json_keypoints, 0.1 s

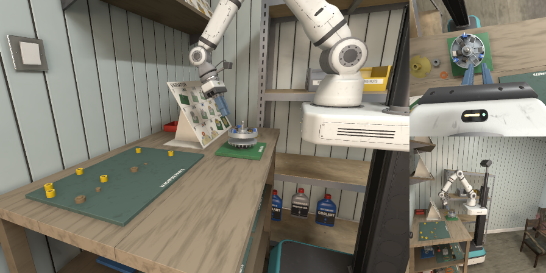R 432 117 992, -45 6 -89, 7 100 3, 17. Base. Camera 199 888 1117, 37 -89 -26, -93 -38 -2
{"arm": {"points": [486.1, 110.4, 1098.4, 430.3, 98.3, 991.2, 432.9, 135.7, 992.1]}, "base": [0.0, 0.0, 0.000]}

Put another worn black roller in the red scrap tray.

{"arm": {"points": [462.0, 71.0, 1086.0, 400.9, 74.3, 981.1, 413.7, 109.5, 981.4]}, "base": [-0.1, 0.0, 0.000]}
